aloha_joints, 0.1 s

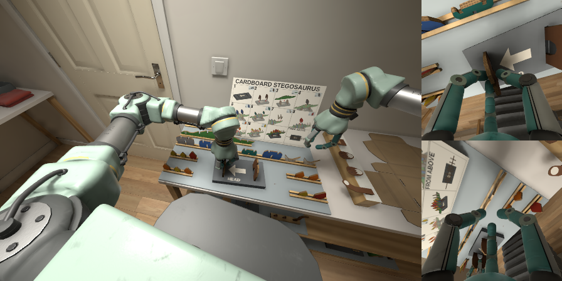R joints 101 34 -105 80 -110 99 6, 579 -225 163, 0 0 -100, -99 -14 0, 24, tips 0 -20 147, 17 10 146, -17 10 146. L joints 79 31 -87 120 -138 108 -14, 418 88 83, 5 -5 -100, 37 -93 7, 12, tips 0 17 147, 11 -8 145, -7 -9 143. Torso joints 354. Base. Camera 101 27 586, 62 23 -75, 35 -94 0
[1.377, 0.539, -1.524, 2.092, -2.402, 1.884, -0.248, 0.09, 0.000, 0.017, 0.147, 0.011, -0.008, 0.145, -0.007, -0.009, 0.143, 1.765, 0.595, -1.836, 1.402, -1.920, 1.731, 0.101, 0.17, 0.000, -0.020, 0.147, 0.017, 0.010, 0.146, -0.017, 0.010, 0.146, 0.354, 0.000, 0.000, 0.000]

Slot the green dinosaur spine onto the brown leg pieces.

[1.388, 0.539, -1.518, 2.096, -2.393, 1.892, -0.249, 0.16, 0.000, 0.020, 0.147, 0.017, -0.010, 0.147, -0.016, -0.010, 0.147, 1.765, 0.595, -1.836, 1.403, -1.920, 1.731, 0.102, 0.17, 0.000, -0.021, 0.147, 0.017, 0.010, 0.147, -0.017, 0.010, 0.146, 0.354, 0.000, 0.000, 0.000]
